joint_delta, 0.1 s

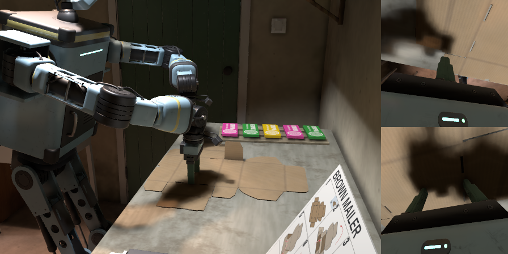R joints 90 17 -98 78 78 -75 62, 502 -73 15, 0 0 -100, 1 -100 0, 88. L joints 94 41 -97 109 76 -81 70, 427 185 70, 2 4 -100, 0 -100 -4, 0. Torso joints 490. Base. Camera 741 -1236 556, -20 93 -30, 98 21 0

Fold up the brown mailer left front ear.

R490496495488494513494501 L490512478546473489540501 B500500500
